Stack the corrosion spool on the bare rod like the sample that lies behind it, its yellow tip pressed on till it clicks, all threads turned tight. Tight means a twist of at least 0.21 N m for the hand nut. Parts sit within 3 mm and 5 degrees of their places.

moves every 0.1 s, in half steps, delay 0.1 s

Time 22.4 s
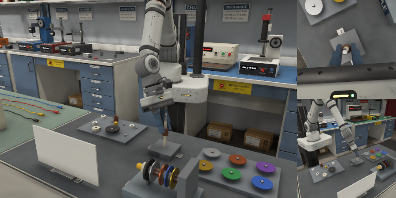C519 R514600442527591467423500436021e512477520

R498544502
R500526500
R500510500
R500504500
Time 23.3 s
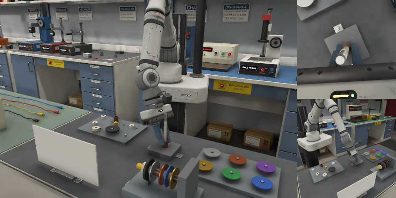C519 R514608442527591467423500436020e511481517

R500496502500500500540
R495484507500500500538
R489468515
R489442515500498500500
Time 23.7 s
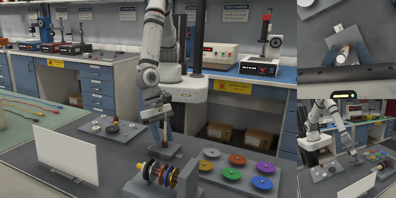C519 R513606443527591467423500436053e511479519

R497424505
R529436471500496500500
R560464438500494500500
R578482416500492500500
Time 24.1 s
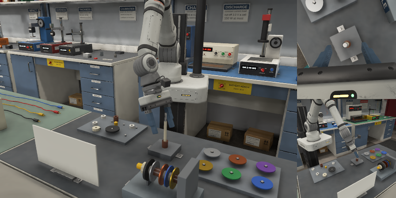C519 R516594441528590468424500435069e514475522

R579486413500492500500
R579490413500492500500
R578506416500492500500
R568538426
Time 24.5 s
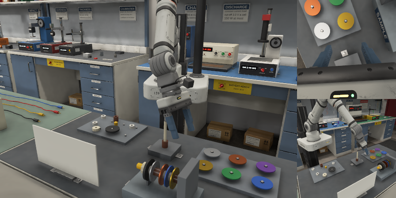C519 R532591424529591470428500431069e522483513

R555562441498496500500
R537564461
R522548477
R507522492
